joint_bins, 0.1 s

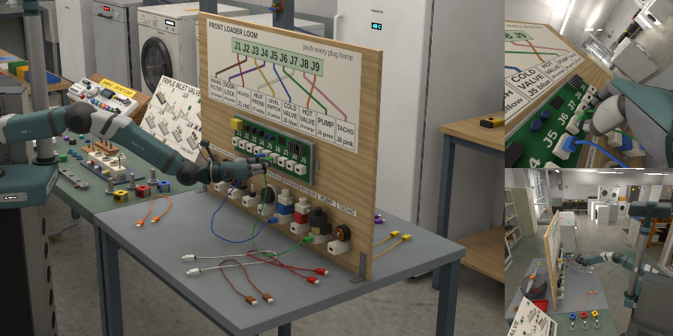R joints -81 69 55 -38 93, 164 872 254, -47 88 9, 88 47 0, 9, tips 16 29 124, 15 63 126, 6 43 74. Torso joints 668. Base. Camera 2333 711 995, -94 5 -33, 6 100 -1

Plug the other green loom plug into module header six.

128 128 128 128 128 9 127 129 128 128 127 128 128 128 128 128 128 128 128
